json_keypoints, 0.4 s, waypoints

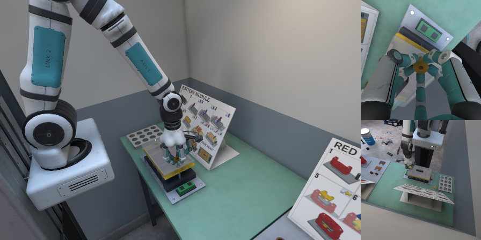R 399 -39 141, -1 0 -100, -95 33 1, 24, tips 0 -20 146, 20 -6 146, 12 16 146, -12 16 146, -18 -7 146. Base. Camera 161 -600 656, 38 78 -49, 87 -48 -10
{"arm": {"points": [400.1, -39.1, 261.1, 419.9, -45.9, 140.9, 378.7, -31.8, 141.2], "thumb": [0.0, -20.2, 146.4], "index": [19.6, -6.3, 146.0], "middle": [11.6, 15.7, 146.0], "ring": [-11.9, 15.6, 145.8], "little": [-18.4, -6.6, 146.5]}, "base": [0.0, 0.0, 0.000]}

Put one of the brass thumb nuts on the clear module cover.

{"arm": {"points": [399.7, -39.1, 253.1, 413.2, -43.8, 133.0, 385.5, -33.9, 133.1], "thumb": [0.0, -7.4, 139.7], "index": [1.9, -2.0, 136.1], "middle": [0.5, 0.8, 136.1], "ring": [-1.5, 1.9, 136.3], "little": [-1.2, -0.5, 136.7]}, "base": [0.0, -0.2, 0.000]}
